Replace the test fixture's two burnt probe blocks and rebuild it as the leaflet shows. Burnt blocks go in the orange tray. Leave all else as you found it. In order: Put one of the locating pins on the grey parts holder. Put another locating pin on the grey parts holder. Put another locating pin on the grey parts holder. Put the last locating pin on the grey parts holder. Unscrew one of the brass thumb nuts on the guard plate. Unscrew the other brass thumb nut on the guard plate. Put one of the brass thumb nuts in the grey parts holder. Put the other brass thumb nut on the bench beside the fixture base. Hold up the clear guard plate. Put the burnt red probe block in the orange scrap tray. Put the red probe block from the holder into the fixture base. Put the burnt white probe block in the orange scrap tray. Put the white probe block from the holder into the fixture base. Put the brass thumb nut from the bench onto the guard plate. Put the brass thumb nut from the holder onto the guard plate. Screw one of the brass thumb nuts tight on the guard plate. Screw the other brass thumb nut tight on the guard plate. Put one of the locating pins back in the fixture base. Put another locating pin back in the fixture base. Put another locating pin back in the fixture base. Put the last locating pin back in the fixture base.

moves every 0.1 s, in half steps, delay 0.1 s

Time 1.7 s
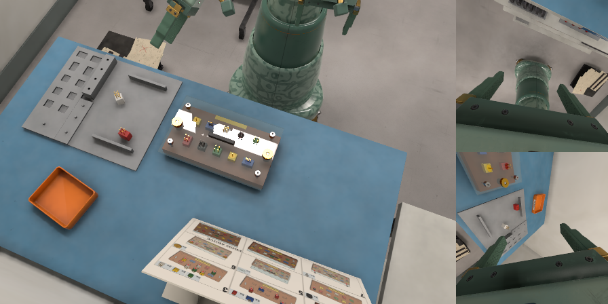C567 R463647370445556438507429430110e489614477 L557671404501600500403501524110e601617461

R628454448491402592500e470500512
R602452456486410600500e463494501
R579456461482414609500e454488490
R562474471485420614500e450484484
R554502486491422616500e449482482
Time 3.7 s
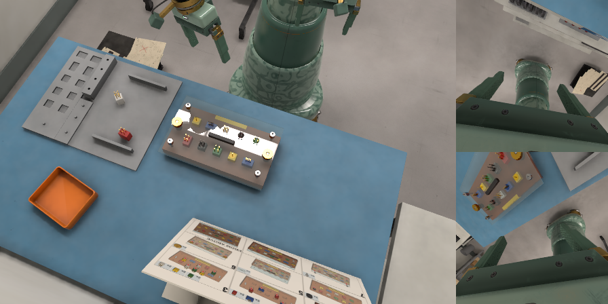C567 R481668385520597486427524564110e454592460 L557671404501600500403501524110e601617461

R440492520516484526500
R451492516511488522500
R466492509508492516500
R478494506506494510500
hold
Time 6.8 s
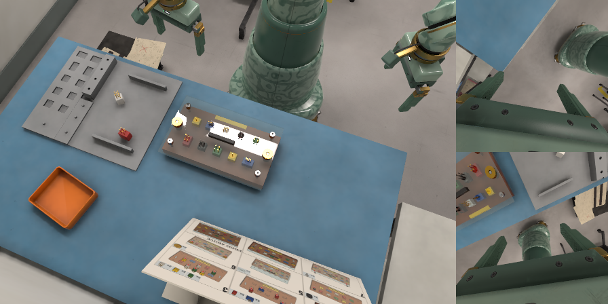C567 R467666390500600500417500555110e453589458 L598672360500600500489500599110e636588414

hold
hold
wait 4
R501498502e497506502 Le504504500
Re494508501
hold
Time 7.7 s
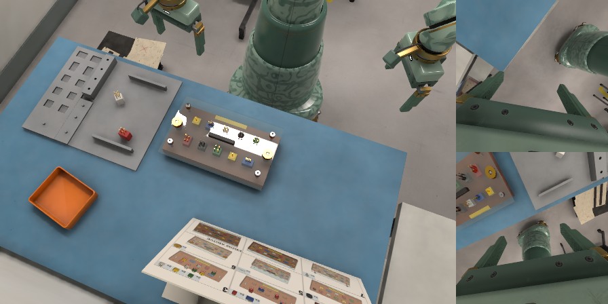C567 R467666390500600500417500555110e452590458 L598672360500600500489500599110e636588414

R498498501e492510502 Le508508498
R498498501e489514502 Le511512498
Re489516502 Le513514499
Re491514501 L500496500e512512497
Re491516501 Le512514497
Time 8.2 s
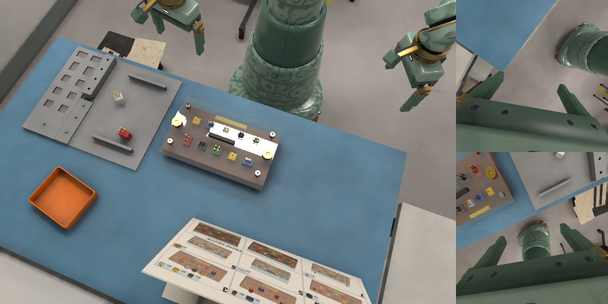C567 R467666390500600500417500555110e450594458 L598672360500600500489500599110e640592413

Re488516500 Le512516497
Re488518500 Le512518497
Re488520500 Le514518496
R500498500e487520498 Le514520496
Re487522498 Le514522496
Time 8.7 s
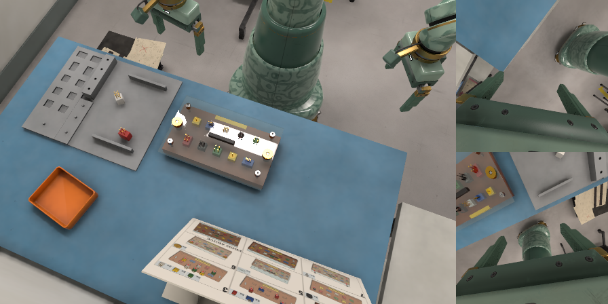C567 R467666390500600500417500555110e446599459 L598672360500600500489500599110e643597412

Re487524498 Le513522494
Re486524497 Le515522493
R500498500e486524497 L501498502e515522493
Re486524497 Le513522494
Re486522497 Le512522493
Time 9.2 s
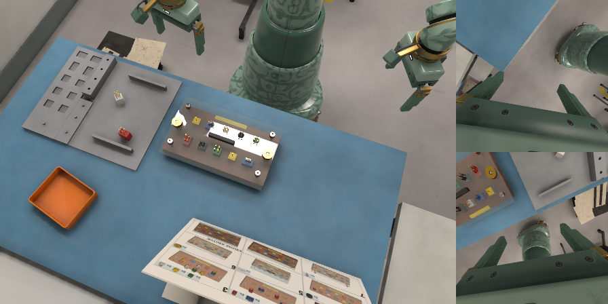C567 R467666390500600500417500555110e442605458 L598672360500600499489501599110e647603411

Re485522495 Le511524491
Re487524494 Le511524491
Re487524494 Le509524492
Re487522494 Le509524492
Re489522493 Le509522492
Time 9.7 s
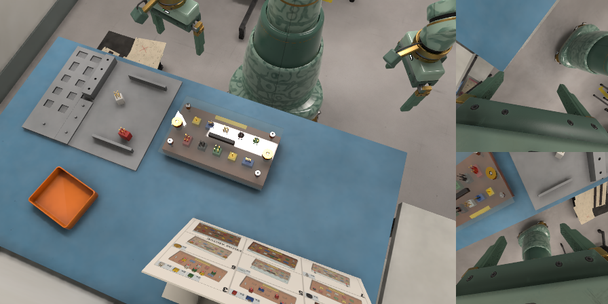C567 R467666390500600500417500555110e439610457 L598672360500600500489501599110e650608409

Re489520493 Le508522490
Re489520493 Le508522490
Re489520493 Le508522490
Re488520491 Le508520490
Re488520491 Le507522489
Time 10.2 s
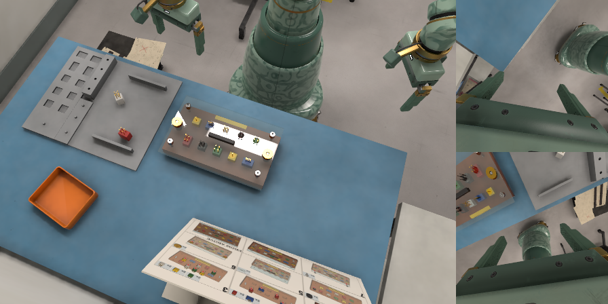C567 R467666390500600500417500555110e436616456 L598671360500600499489501599110e653614407

Re489520490 Le507522489
Re489518490 Le505522490
Re489516490 Le505522490
Re489518490 Le505520490
Re489518490 L500500500e505520490
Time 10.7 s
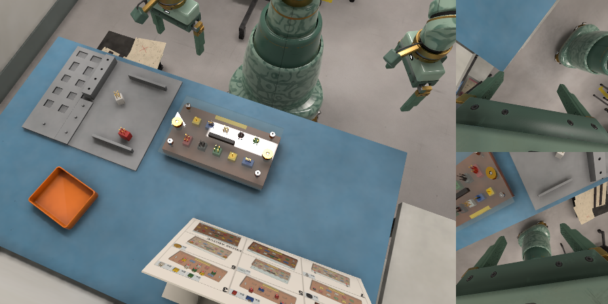C567 R467666390500600500417500555110e432621453 L598671360500600499489501599110e655620404

Re489516490 Le505520490
Re489516490 Le504520488
Re491516489 Le504520488
Re491514489 Le504518488
Re491514489 Le504518488
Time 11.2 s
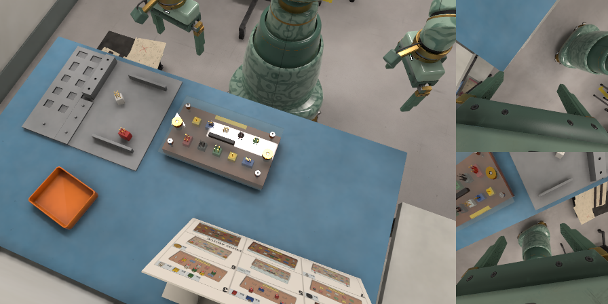C567 R467666390500600500417500555110e430626451 L598672360500600499489501599110e656626401

Re491514489 Le504518488
Re491514489 L501500502e503518486
Re491514489 Le503520486
Re493512488 Le502518487
R500500500e495510491 L500500500e501514490
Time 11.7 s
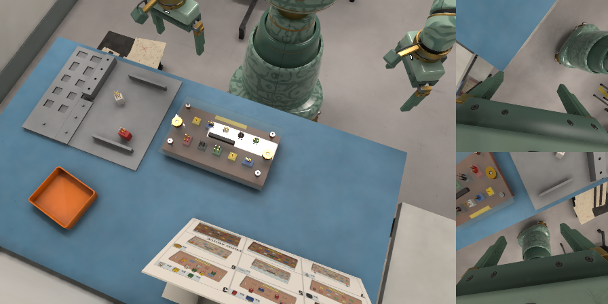C567 R467666390500600500417500555110e426630447 L598672360500600499489501599110e658632397

Re496510493 L500500500e499512491
R501502502e496508493 Le499512491
Re496508493 Le500510493
Re496508493 Le500508493
hold
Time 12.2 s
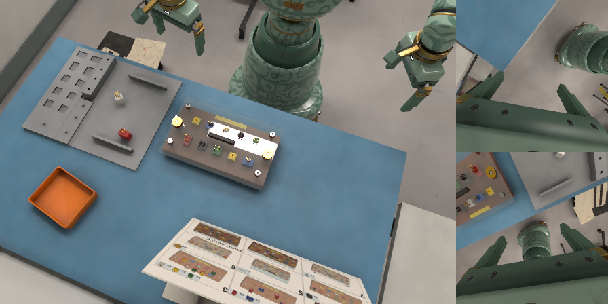C567 R467666390500600500417500555110e425632446 L598672360500600499489500599110e658634396

Re498504497 L501502502502500499500e500508496
Re498506497 Le500508496
Re498506497 Le500506496
hold
Re499502498 Le502504499
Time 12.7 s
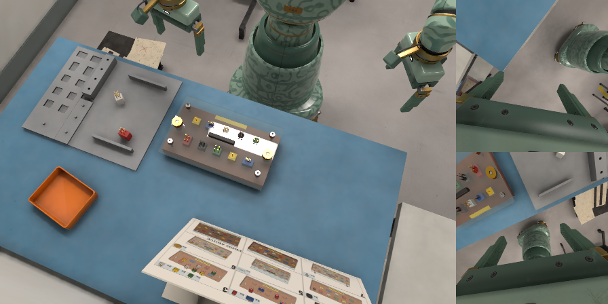C567 R467666390500600500417500555110e425634445 L598672360500600500489500599110e658636395

hold
hold
hold
hold
hold
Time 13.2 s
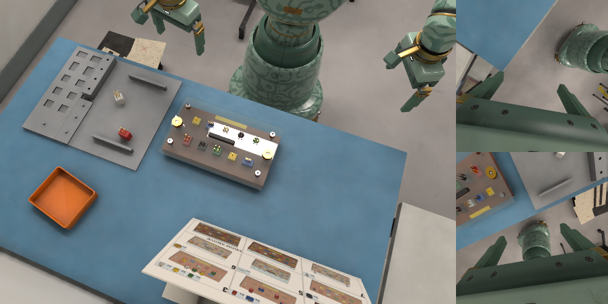C567 R467666390500600500417500555110e425634445 L598672360500600500489500599110e658636394

B502500500
B504500499
B506500498
B509500498
B512500498
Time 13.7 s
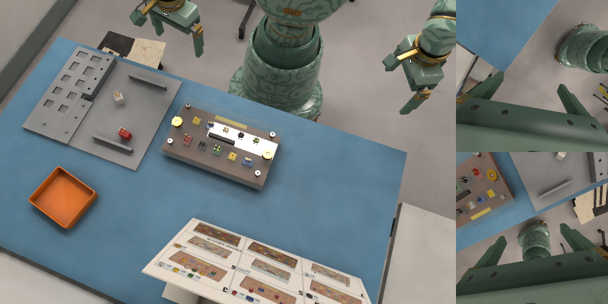C567 R466666388500600500417500556110e424634443 L597672358500600500490500599110e658636392

B514500497
B516500496
B518500496
B520500496
B521500496
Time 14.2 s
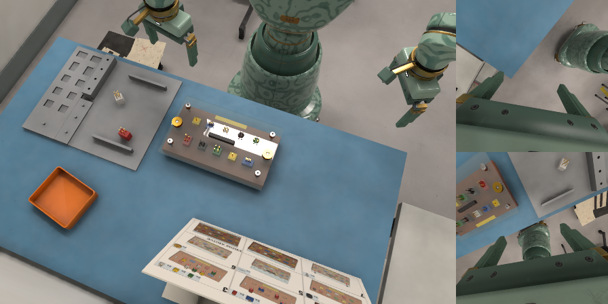C567 R463666381500600500418500557110e422634437 L593672349500600500491500600110e654636383

B523501495
B524501495
R500500500 B524500495
B525500495
B525500495
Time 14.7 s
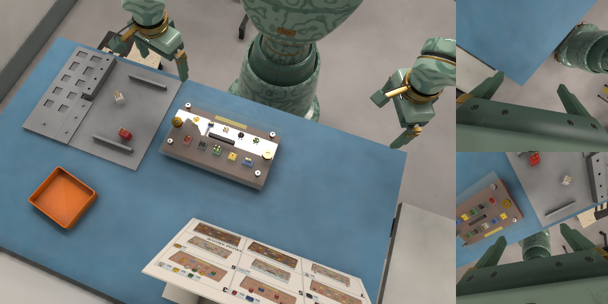C567 R458666370500600500419500558110e418634427 L588672335500600500493500600110e649636369

B524500495
B524500495
B523500495
B522500495
B521500495
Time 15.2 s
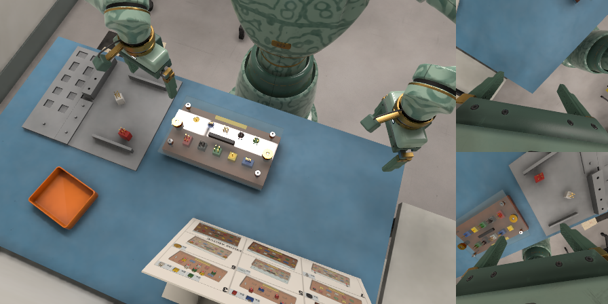C567 R452666358500600500420500560110e413634415 L581672321500600500495500600110e643636352

B519500496
B517500497
B515500497
B513501497
B511501498
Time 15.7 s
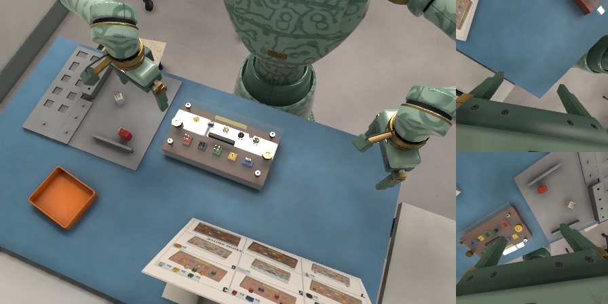C567 R448666352500600500421500561110e410634410 L577672312500600500496500600110e639636344

B508500498
B505500499
hold
hold
hold
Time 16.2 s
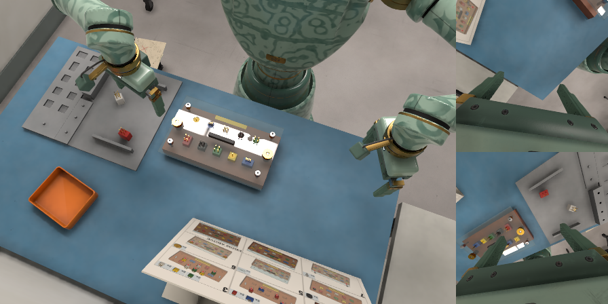C567 R447666349500600500421500561110e409634407 L576672309500600500496500600110e638636339

hold
R504500502500500500460
R525498514500500500460
R548498530500498500460
R572500542500498500460
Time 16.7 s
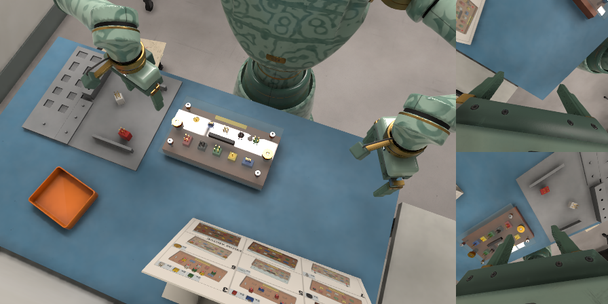C567 R450666351500600500421500561070e409633406 L576672309500600500496500600110e638636339

R585506547500498500460
R577530543500498500488
R559556534e512540482
R531572520e507560493
R510574507
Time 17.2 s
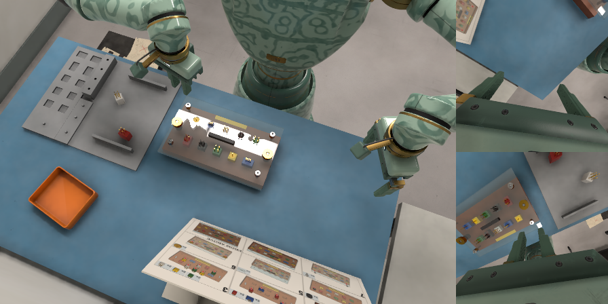C567 R469675361499600500420500560026e411635402 L576672309500600500496500600110e638636340

R502560503
R501538502
R501518502
hold
R498500501
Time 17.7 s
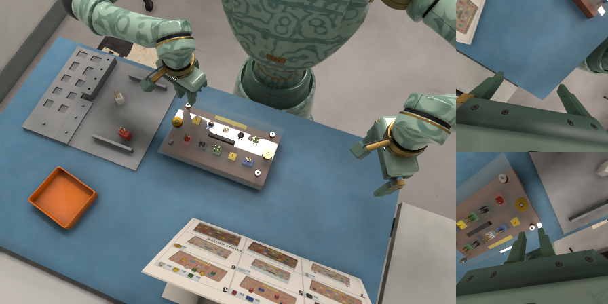C567 R470687362500600500420500560026e412645403 L576672309500600500496500600110e638636339

hold
hold
hold
R500514500
R500528500
R498534501
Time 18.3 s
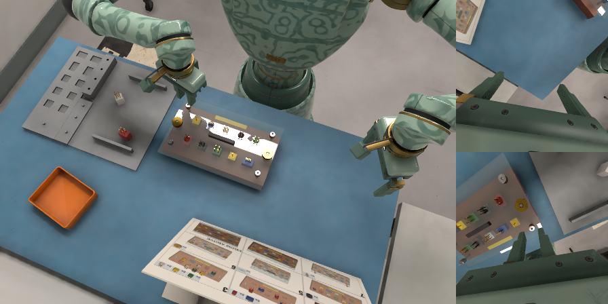C567 R469689361500600500420500560026e412648404 L576672309500600500496500600110e638636339

R498534501
R500528500e505528507
R501520502
hold
hold
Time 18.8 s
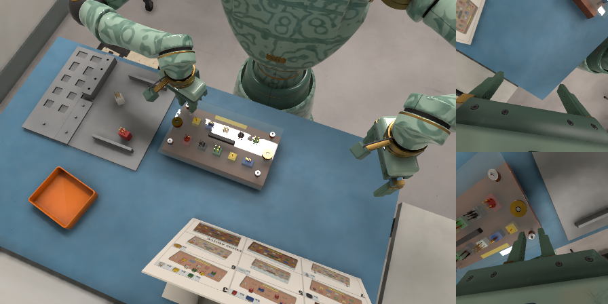C567 R469696361500600500420500560026e413653405 L576672309500600500496500600110e638636340

R500500500
hold
R501500502500498500474
R501498502
R500498500500500500500
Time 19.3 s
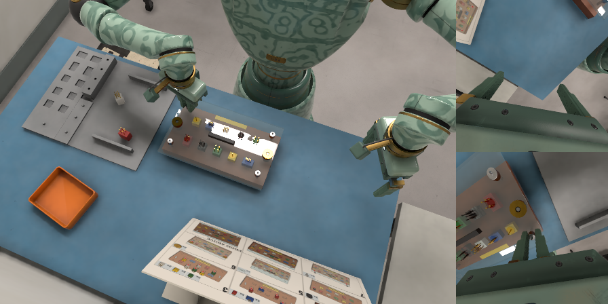C567 R469697361500600500419500559012e413653405 L576672309500600500496500600110e638636340

hold
R498496501
R498480501
R498460501
R497442502
R492438506498504501500
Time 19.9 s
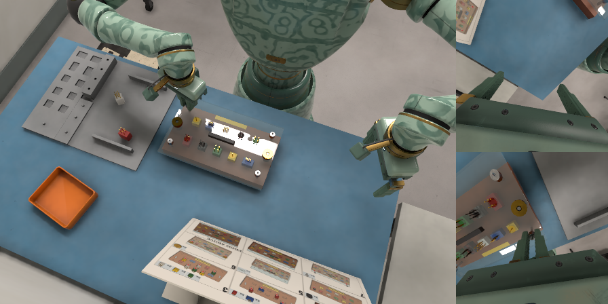C567 R469693361500600500420500559012e412651405 L576672309500600500496500600110e638636340

R466450524500516500500
R438462544502526499500e463468568
R422476556500534500500e458478596
R415492560501538502500e461482611
R414498562503538500500
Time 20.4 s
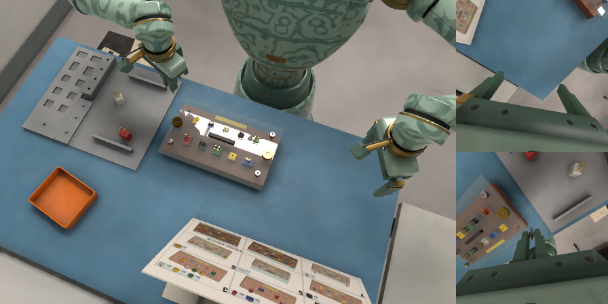C567 R458681369500600499431501573012e405641418 L575672309500600500496500600110e638636340

R412500563503538500500
R412500563501538502500
R412500563501538502500
R414500562501538502500
R413498560500538500500
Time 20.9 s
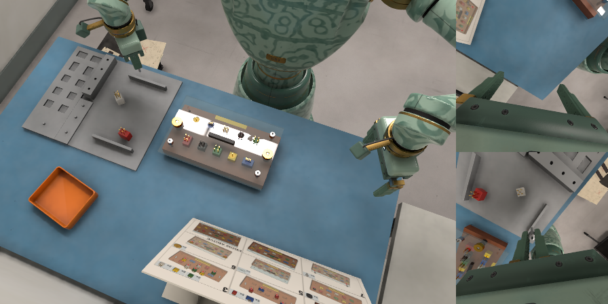C567 R434681386500600500462500592012e401634451 L576672310500600500496500600110e638636340

R413498560500538500500
R415502560501538502500
R425514553501532502500
R441526542501526502500
R466532524500516503500
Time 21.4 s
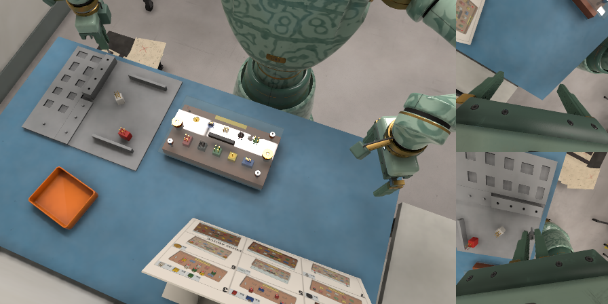C567 R411683402500600500495500600012e408625475 L576672310500600500496500600110e638636340

R489530508e503506508
R498518501
hold
hold
hold
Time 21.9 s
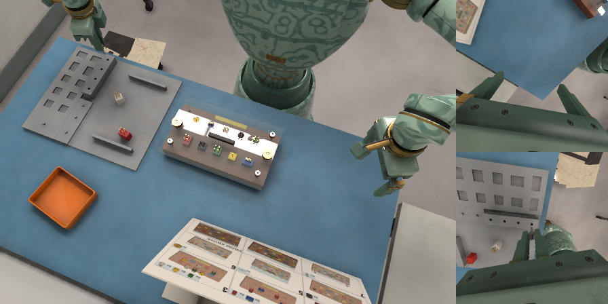C567 R407689406499600500503500600012e410625478 L576672309500600500496500600110e638636340

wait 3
R502504499
R502510499
R500516500
R501516502
R501516502
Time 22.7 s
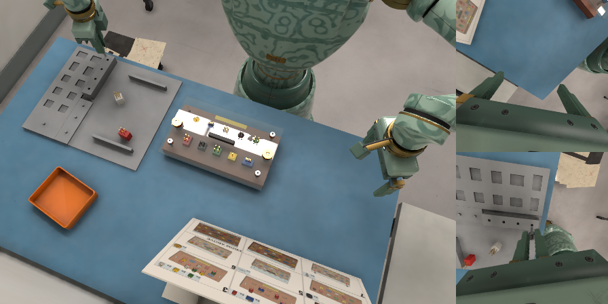C567 R407692405499600500502500600012e409626477 L576672309500600500496500600110e638636340

R500514500
R500514500
R501514502
R501516502
R501518502
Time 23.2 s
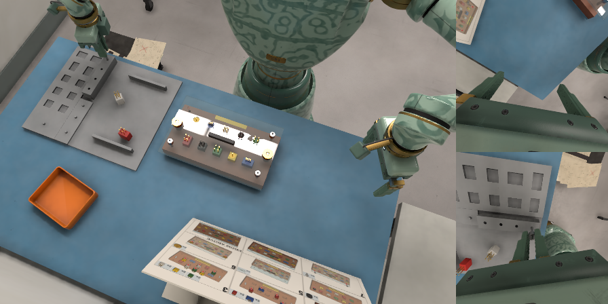C567 R407696405499600500503500600012e409626476 L576672309500600500496500600110e638636340

R501520502499500498500
R502518499
R503510500
hold
hold
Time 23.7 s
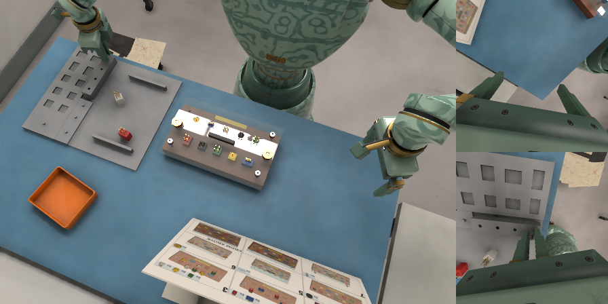C567 R407700405499600499503501600012e409626476 L575672309500600500496500600110e638636340

R501500502500500500514
hold
hold
R500498500
R500494500
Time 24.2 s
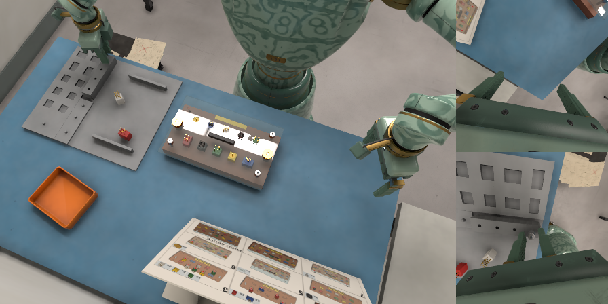C567 R407700405499600500503500600026e409626476 L576672309500600500496500600110e638636340

R502474499
R504452495500498500500
R518440477500492500500
R535442453502486499500
R552464431502482499500
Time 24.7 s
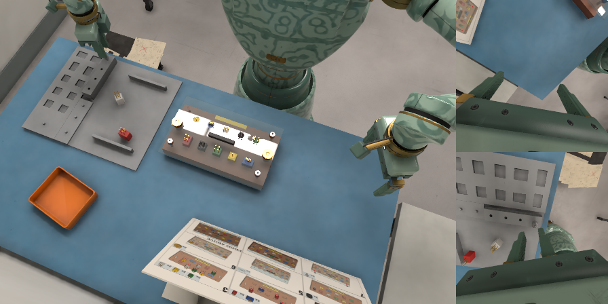C567 R410690402499600499498501600026e409626475 L576672310500600500496500600110e638636340

R561488420500478500500
R566500416500476500500
R566502416500476500500
R566500416500474500500e490532389
R566500416499474498500
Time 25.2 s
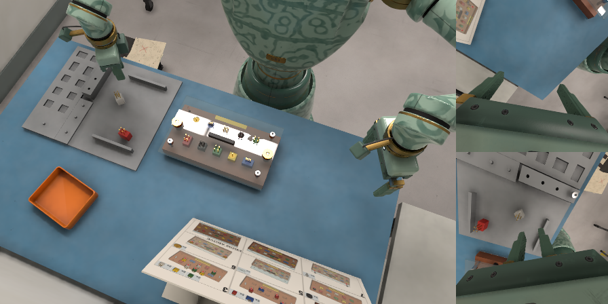C567 R426687380500600500477500597026e401636450 L576672309500600500496500600110e638636340

R566498416499476498500
R566500416500476500500
R566500416498476501500
R564498418497476500500
R564500418499476498500
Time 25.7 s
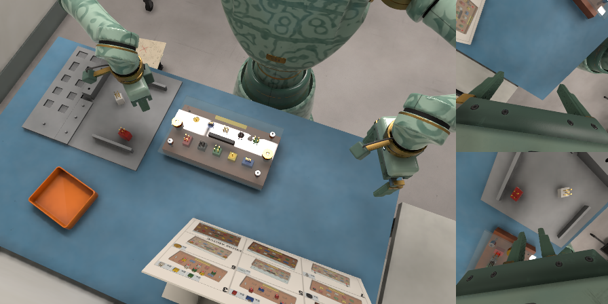C567 R444687356499600500455499589026e404641419 L576672309500600500496500600110e638636339

R562500419499476498500
R558502427497478500500
R547506439498482501500
R528514463498490501500e529520465
R511520485497496500500
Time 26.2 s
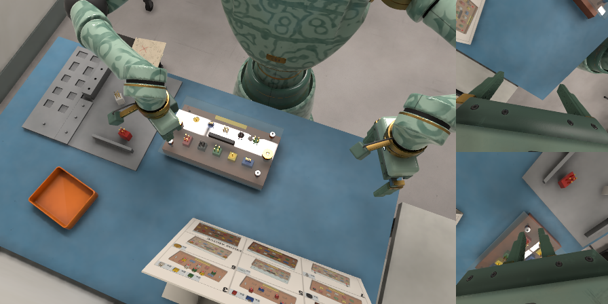C567 R459688336499600501438499579026e416643396 L576672309500600500496500600110e638636339

R500516497499498498500
hold
hold
hold
hold
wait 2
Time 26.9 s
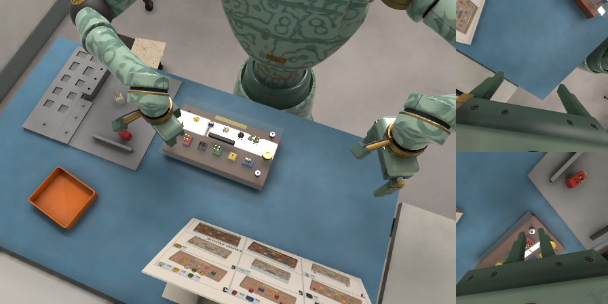C567 R459690335500600500437500578026e418646394 L576672309500600500496500600110e638636339

R501514502
R501526502
R501528502
R500520500
R501510502
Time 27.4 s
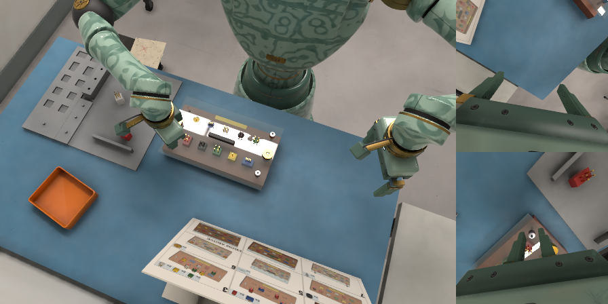C567 R459696335500600500437500578026e418650395 L576672309500600500496500600110e638636339

hold
hold
hold
R500500500
R500500500500500500474
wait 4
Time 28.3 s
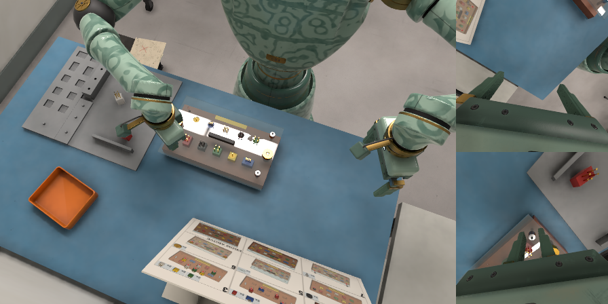C567 R459696335500600500437500578026e419650395 L576672309500600500496500600110e638636339

hold
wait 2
R501496502
R501480502
R501462502
R500446503
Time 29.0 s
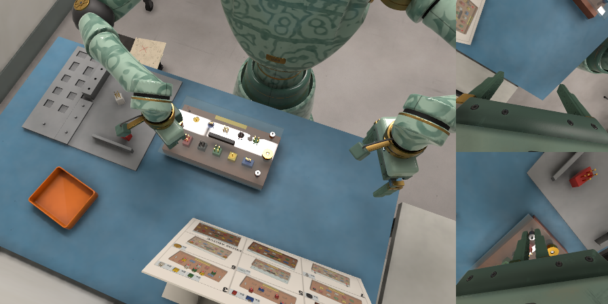C567 R459695335500600500437499578012e418649394 L575672309500600500496500600110e638636339

R495440506
R475450527500502500500
R454460550500504500500e462478549
R438476569500506500500
R431492579502508499500
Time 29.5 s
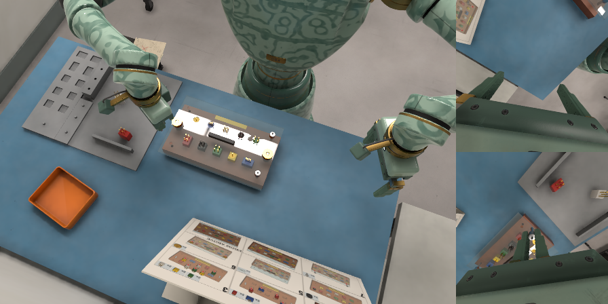C567 R452681343500600499439501579012e413641400 L576672309500600500496500600110e638636339

R429500580502508499500
R428500578503506500500
R428500581503506500500
R428500581502506499500
R428500581502506499500
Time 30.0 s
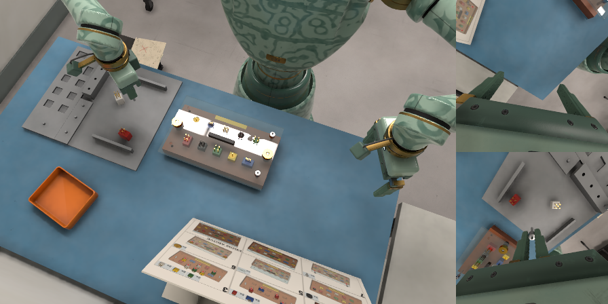C567 R431681366501600499445501583012e401638432 L576672309500600500496500600110e638636340

R428500578501508502500
R428500578501508502500
R428500581502506499500
R429504580502506499500
R432510573501506502500
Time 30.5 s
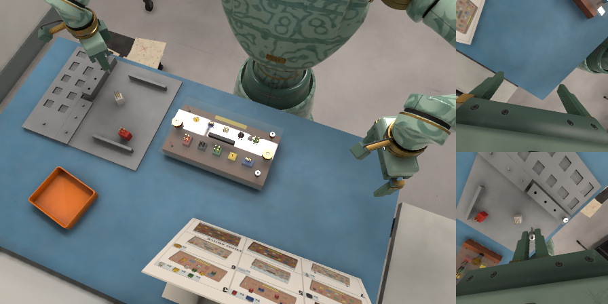C567 R414681386501600499449501586012e402633455 L576672309500600500496500600110e638636340

R449530556501504502500
R468548538
R484548519500502500500
R495534506
R500516500
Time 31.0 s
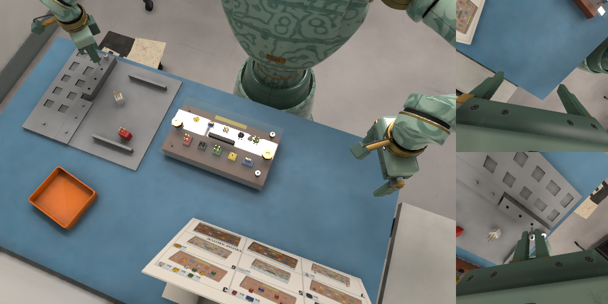C567 R404691397501600500452500588012e406628469 L576672309500600500496500600110e638636340

hold
hold
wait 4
R500506500
R500510500
R498512501
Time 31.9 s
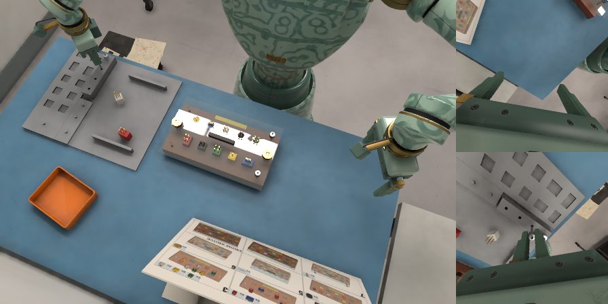C567 R404694397501600500452501588012e406629469 L576672309500600500496500600110e638636339

R498514501
R500516500
R501520502
R501520502
R501516502
